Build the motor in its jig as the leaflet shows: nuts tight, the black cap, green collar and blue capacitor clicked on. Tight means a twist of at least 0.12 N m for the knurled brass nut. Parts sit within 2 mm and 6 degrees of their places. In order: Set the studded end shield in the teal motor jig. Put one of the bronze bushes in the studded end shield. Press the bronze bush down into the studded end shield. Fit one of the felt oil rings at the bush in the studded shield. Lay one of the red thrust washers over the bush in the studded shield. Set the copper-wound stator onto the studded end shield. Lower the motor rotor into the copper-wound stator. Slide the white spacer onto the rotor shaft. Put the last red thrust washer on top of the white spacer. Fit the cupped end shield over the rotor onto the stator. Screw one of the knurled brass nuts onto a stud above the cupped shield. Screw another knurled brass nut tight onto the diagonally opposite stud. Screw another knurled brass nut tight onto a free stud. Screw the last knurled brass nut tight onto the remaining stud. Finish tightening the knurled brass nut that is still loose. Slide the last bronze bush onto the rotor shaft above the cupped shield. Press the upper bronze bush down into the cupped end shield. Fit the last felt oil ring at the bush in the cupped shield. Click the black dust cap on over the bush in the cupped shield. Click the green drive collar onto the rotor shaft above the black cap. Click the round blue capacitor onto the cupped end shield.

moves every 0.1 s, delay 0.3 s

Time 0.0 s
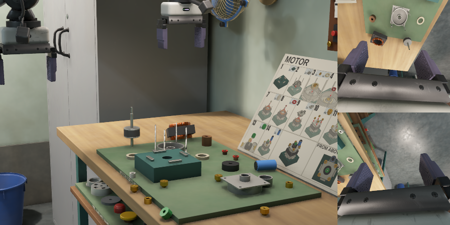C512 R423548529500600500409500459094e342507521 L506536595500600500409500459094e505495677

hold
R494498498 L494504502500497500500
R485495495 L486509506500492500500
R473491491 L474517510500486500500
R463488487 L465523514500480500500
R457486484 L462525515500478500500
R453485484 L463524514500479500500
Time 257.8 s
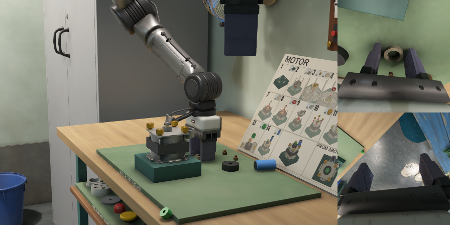C512 R521522426500600500490500401094e462480369 L520606581500600500458500591046e473514631

hold
L500499500500500500497
L500491500
L500480500
L500467499
L498457497
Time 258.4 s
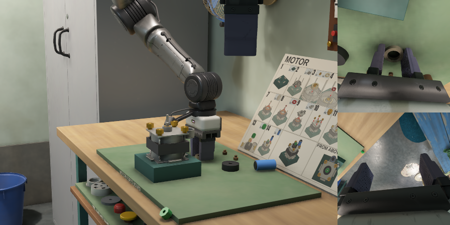C512 R521522426500600500490500401094e462480369 L520605581500600500458500591035e473514631

L492451491
L486450484
L480455475
L475461468
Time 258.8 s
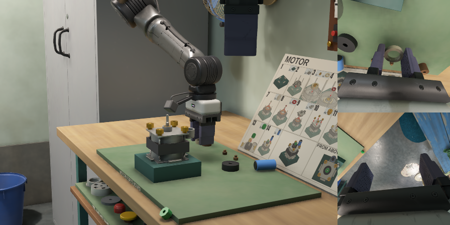C512 R521522426500600500490500401094e462480369 L519593581500600500458500591035e473508636

L471466463
L469471461
L469482462
L472495465
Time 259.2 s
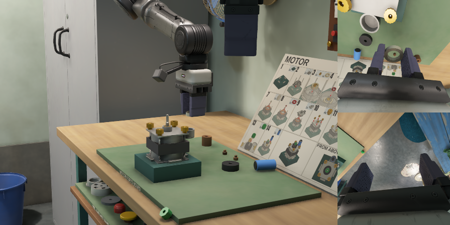C512 R521522426500600500490500401094e462480369 L510571569500600500458500591035e474505639

L482513477
L492526490
L498527499
L499519500
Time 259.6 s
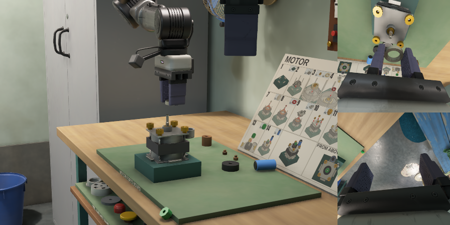C512 R521522426500600500490500401094e462480369 L498566554500600500458500591035e474513632

L500510500
hold
hold
hold
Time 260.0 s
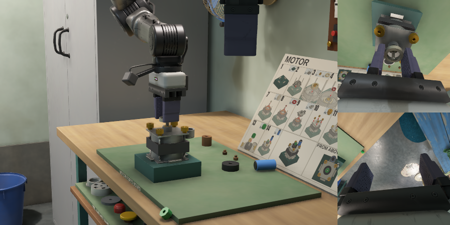C512 R521522426500600500490500401094e462480369 L497575553500600500458500591035e473515630

L501502500497500506500
L502504500495500511500
L503504501496500509500
L501503500
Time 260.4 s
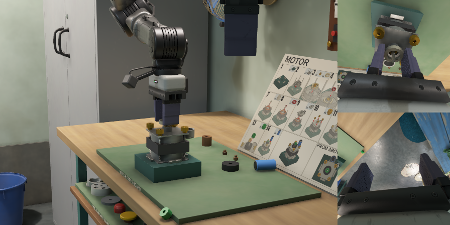C512 R521522426500600500490500401094e462480369 L497576553497600498458500591035e473515630

L498502500
L498501499500500499500
L499502499502500496500
L499503500504500493500
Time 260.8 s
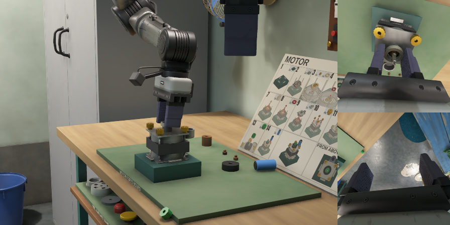C512 R521522426500600500490500401094e462480369 L497578553489599495458500591035e474515630

L499504500504500492500
L500505500502500494500
L500505500501500497500
L500504500
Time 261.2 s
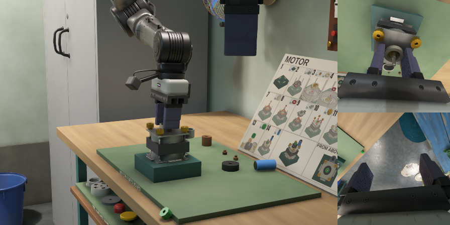C512 R521522426500600500490500401094e462480369 L497578553496600498458500591035e473516630

hold
L500501500
hold
hold
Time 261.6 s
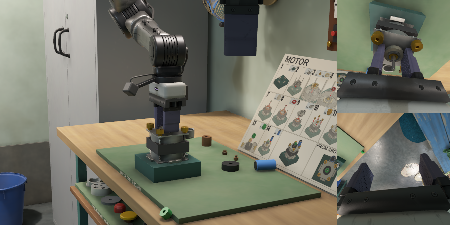C512 R521522426500600500490500401094e462480369 L497580553500600500458500591035e472517629

L500500500500500500519
hold
hold
hold
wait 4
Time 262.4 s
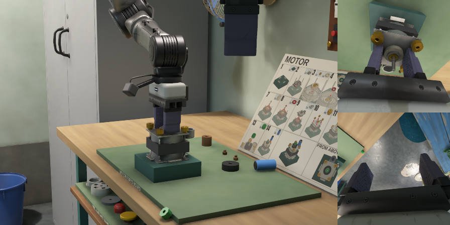C512 R521522426500600500490500401094e462480369 L497580553500600500458500591046e472517629

L500499500
L501491500
L504482500
L517478502
L531481505
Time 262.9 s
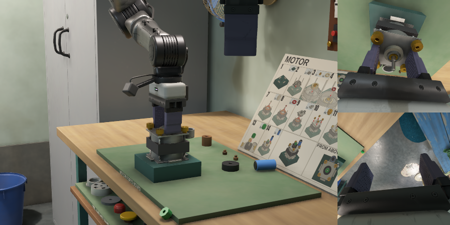C512 R521522426500600500490500401094e462480369 L497579553500600500458500591054e472516629

L544494507
L551508508
L553518508
L551522508
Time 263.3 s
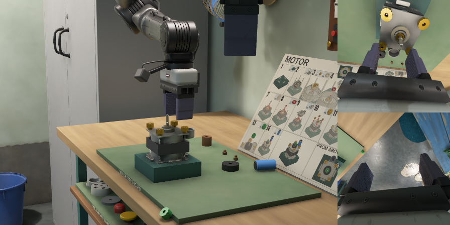C512 R521522426500600500490500401094e462480369 L506572554500600500458500591054e476514630

L543530507
L533537505
L519539502
L510536501
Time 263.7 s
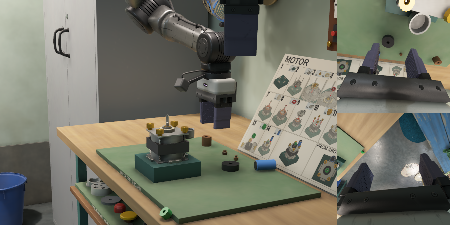C512 R521522426500600500490500401094e462480369 L528580558499600500458500591054e484513625

L503529501
L500522501
L499512500
hold
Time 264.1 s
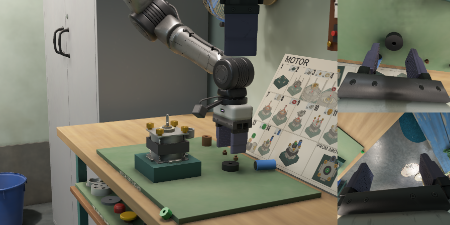C512 R521522426500600500490500401094e462480369 L536595559499600500458500591054e487518617

hold
hold
L500506500
L500512500
L500514499
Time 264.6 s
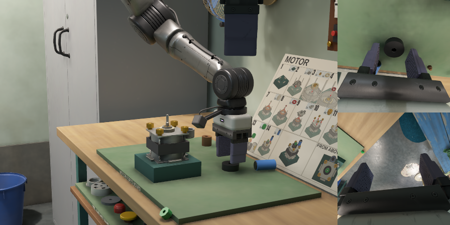C512 R521522426500600500490500401094e462480369 L536600559500600500458500591054e487520615

L500511500
L500506500
hold
hold
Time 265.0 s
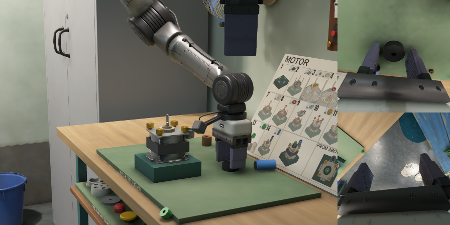C512 R521522426500600500490500401094e462480369 L536604559500600500458500591054e486521613

L500500500500500500478
hold
hold
hold
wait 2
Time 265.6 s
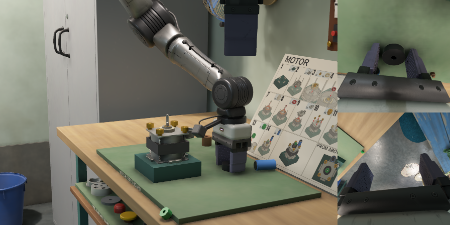C512 R521522426500600500490500401094e462480369 L535605559500600500458500591054e486521612

L501498500
L501491500
L500482500
L499470500
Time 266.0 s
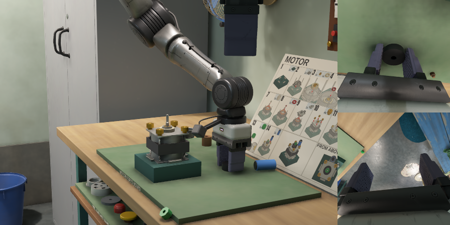C512 R521522426500600500490500401094e462480369 L535605559500600500458500591041e486521612

L496460499
L489454499
L480453498e493488521
L470458496
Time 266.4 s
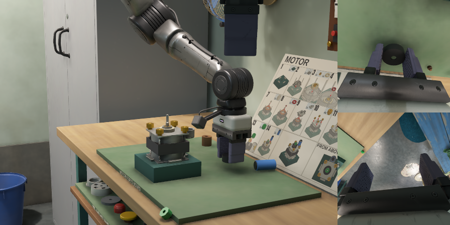C512 R521522426500600500490500401094e462480369 L535596559500600500458500591041e487517618

L461465494
L454471493
L451476493
L452480493
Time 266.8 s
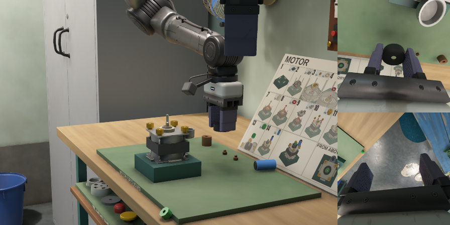C512 R521522426500600500490500401094e462480369 L526577558500600500458500591041e483513627

L455484493
L465496494
L476509496500500500500
L488516498
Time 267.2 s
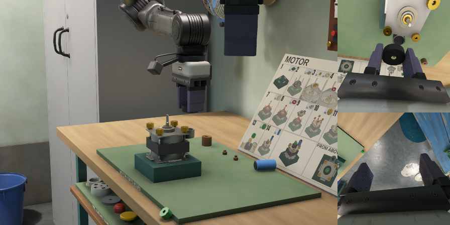C512 R521522426500600500490500401094e462480369 L506567555500600500458500591041e477512631

L496515499
L500509500
hold
hold
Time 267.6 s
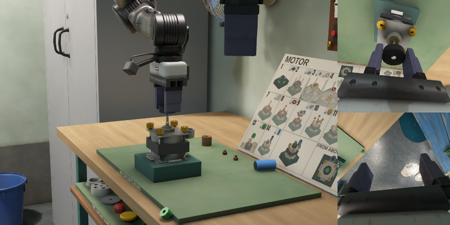C512 R521522426500600500490500401094e462480369 L497569553500600500458500591041e474514631

hold
L500502500
L500505500
L499506499
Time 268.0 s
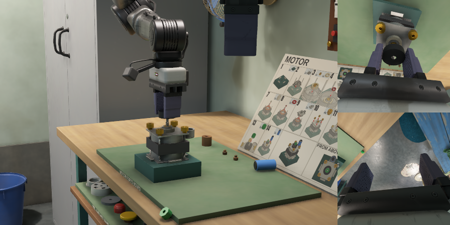C512 R521522426500600500490500401094e462480369 L497572553500600500458500591041e473514631

L499505500
L500505500
L500506500
L500508500
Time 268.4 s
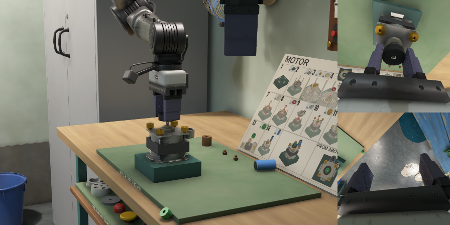C512 R521522426500600500490500401094e462480369 L497574553500600500458500591041e473515630

L500510500
L500509500
L500506499
L500505500
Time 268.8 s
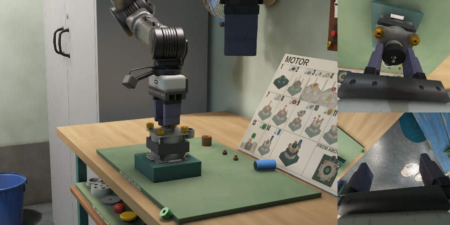C512 R521522426500600500490500401094e462480369 L497577553500600500458500591041e472516630

L500505500
L500504500
hold
hold
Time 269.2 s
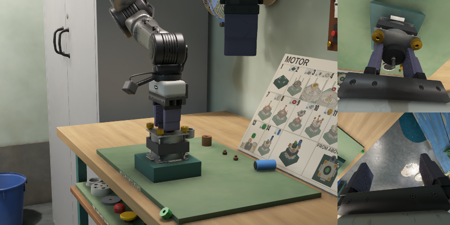C512 R521522426500600500490500401094e462480369 L497580553500600500458500591041e472516629

L500503500
L500505500
L500507500
L500509500
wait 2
L500503500
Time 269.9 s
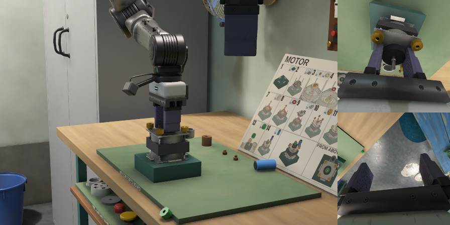C512 R521522426500600500490500401094e462480369 L497580553500600500458500591041e472517629

L500499500
L500498500500497500500
L500498500500494500500
L500498500500495500500
hold
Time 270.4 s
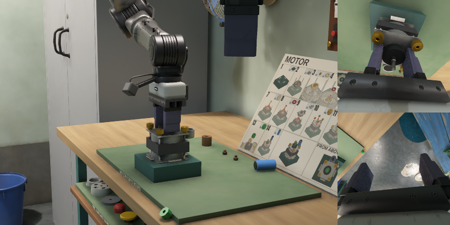C512 R521522426500600500490500401094e462480369 L497580553500600500458500591041e472517629

hold
L500498500500497500500
L500498500500496500500
L500498500500497500500
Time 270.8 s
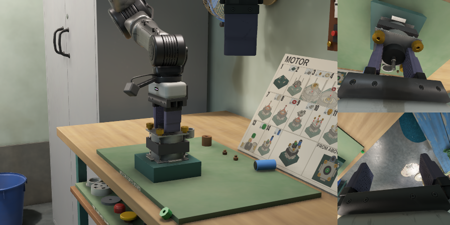C512 R521522426500600500490500401094e462480369 L497580553500600500453500588041e472517629

hold
hold
L500498500500500500510
L500498500500500500507
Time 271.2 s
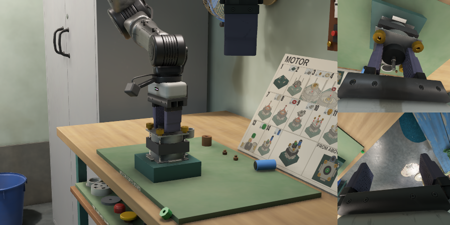C512 R521522426500600500490500401094e462480369 L497580553500600500450500587041e471517629

hold
hold
hold
hold
L500495500
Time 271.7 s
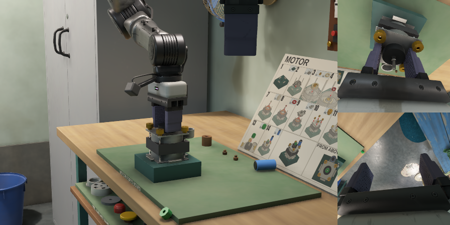C512 R521522426500600500490500401094e462480369 L497579553500600500450501586048e471517629

L500486500
L500475495501500498500
L501467485503500494500
L501474470505501491500
L502492456507501489500
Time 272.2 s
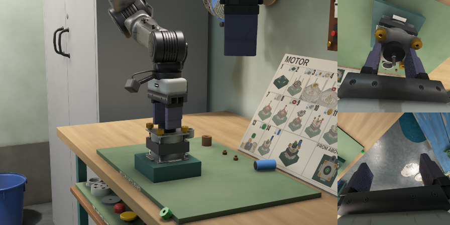C512 R521522426500600500490500401094e462480369 L497575553501600500450500586048e472516630

L501508448508501487500
L501515446508501486500
L501517447508501487500
L502518448507501487500
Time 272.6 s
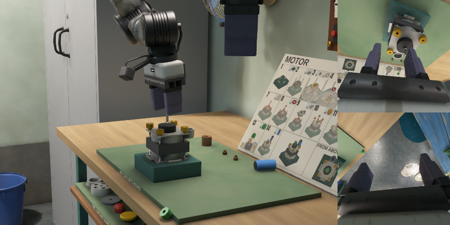C512 R521522426500600500490500401094e462480369 L498568539514599508451500587048e478526613

L502518447507502486500
L501519448507502486500
L501522451507501487500
L502528457506501487500
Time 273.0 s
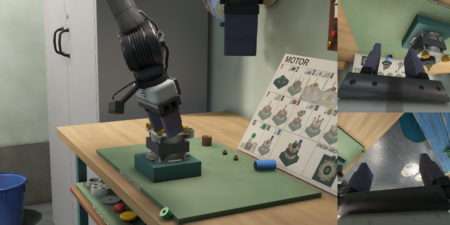C512 R521522426500600500490500401094e462480369 L499575516534592518452500588048e481535586

L502532467506501488500
L501533479505501490500
L500530490503501493500
L500524497502501497500
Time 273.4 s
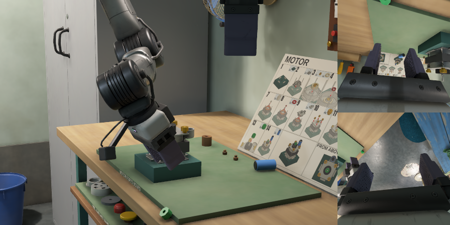C512 R521522426500600500490500401094e462480369 L499586497551582527454500589048e479537563

L500516500
L500507499
L500502500499500500500
hold
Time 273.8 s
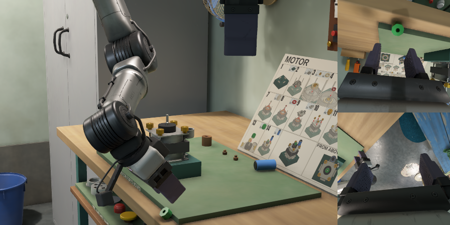C512 R521522426500600500490500401094e462480369 L499597493559575530455499589048e476538556

hold
L500500500500500500485
hold
hold
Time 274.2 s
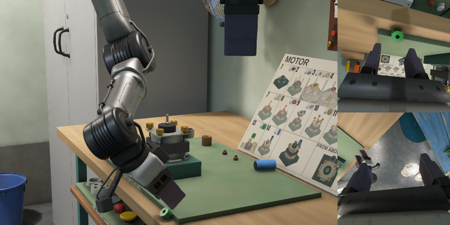C512 R521522426500600500490500401094e462480369 L499598492559575530455500589048e475538556

hold
hold
hold
L500504500
L500511500499501500500
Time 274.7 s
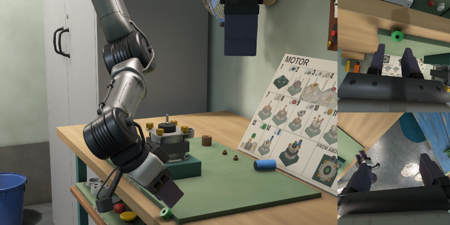C512 R521522426500600500490500401094e462480369 L499598492559575530455500589033e475538556

L500516500498501501500
L500515500
L500511500
hold
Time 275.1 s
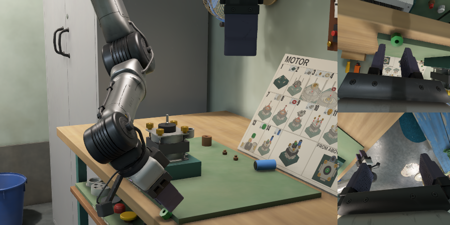C512 R521522426500600500490500401094e462480369 L500602492558576528455501590033e475539556

hold
hold
L500500500500500500478
hold
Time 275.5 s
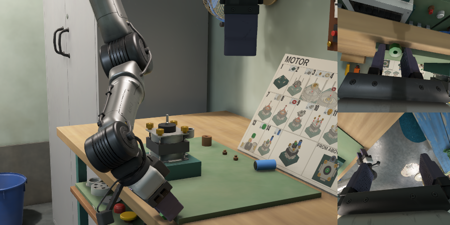C512 R521522426500600500490500401094e462480369 L499605492558576528455501590033e474539555

hold
hold
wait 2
L500498500
L500492502
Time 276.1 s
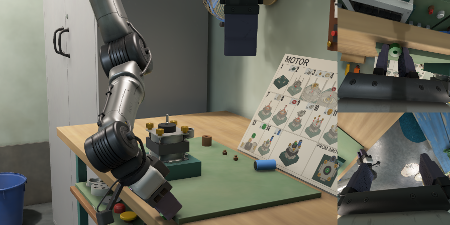C512 R521522426500600500490500401094e462480369 L499605492558576528455501590020e474539555

L501484505500502500500
L502477514499507504500
L502474524497514509500
L502473535496519512500
